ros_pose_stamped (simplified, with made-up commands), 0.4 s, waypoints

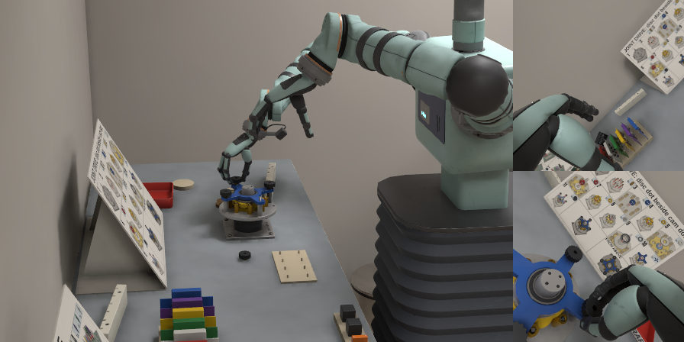R 471 -313 117, -2 0 -100, 97 22 -1, 21, tips 12 23 104, 18 57 106, 3 56 105. L 437 239 404, 0 0 -100, -100 0 0, 81, tips 13 10 103, 18 -89 104, 3 -90 105. Base. Camera 646 1688 859, -11 -94 -34, -99 11 0
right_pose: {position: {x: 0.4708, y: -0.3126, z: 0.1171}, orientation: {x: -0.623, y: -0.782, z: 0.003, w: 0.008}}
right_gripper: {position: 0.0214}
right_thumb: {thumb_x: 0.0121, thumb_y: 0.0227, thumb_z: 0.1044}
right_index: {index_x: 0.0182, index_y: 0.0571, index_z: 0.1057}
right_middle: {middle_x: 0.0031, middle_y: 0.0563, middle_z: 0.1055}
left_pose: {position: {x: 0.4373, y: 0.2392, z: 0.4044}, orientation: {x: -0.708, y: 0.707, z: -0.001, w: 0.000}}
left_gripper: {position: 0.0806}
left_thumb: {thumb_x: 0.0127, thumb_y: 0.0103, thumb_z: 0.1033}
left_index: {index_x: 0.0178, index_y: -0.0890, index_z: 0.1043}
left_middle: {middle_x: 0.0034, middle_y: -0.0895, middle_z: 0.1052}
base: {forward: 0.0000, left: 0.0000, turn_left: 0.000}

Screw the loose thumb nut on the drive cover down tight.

right_pose: {position: {x: 0.4714, y: -0.3129, z: 0.1175}, orientation: {x: -0.883, y: -0.469, z: 0.001, w: -0.001}}
right_gripper: {position: 0.0059}
right_thumb: {thumb_x: 0.0153, thumb_y: 0.0404, thumb_z: 0.0986}
right_index: {index_x: 0.0171, index_y: 0.0404, index_z: 0.1007}
right_middle: {middle_x: 0.0037, middle_y: 0.0504, middle_z: 0.1035}
left_pose: {position: {x: 0.4368, y: 0.2396, z: 0.4044}, orientation: {x: -0.708, y: 0.707, z: -0.001, w: 0.001}}
base: {forward: -0.0002, left: -0.0001, turn_left: 0.000}
